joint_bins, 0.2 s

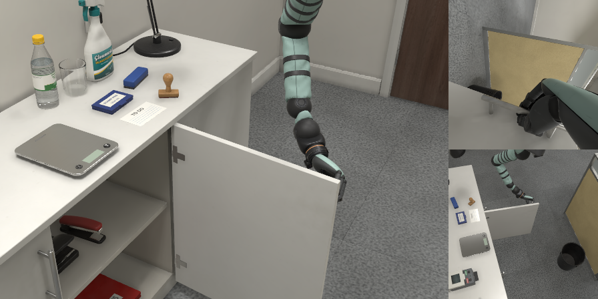R joints -30 -50 100 -11 19 -81, 133 110 593, 90 2 -44, -2 100 0, 0, tips 14 43 122, 21 54 125, 5 51 124, -11 48 122, -29 51 109. Torso joints 160. Base. Camera 1396 373 1575, -77 -34 -54, -42 91 2

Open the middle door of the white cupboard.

128 128 128 128 128 128 24 128 121 128 129 134 128 128 134 128 127 136 128 126 135 128 128 128 128 128
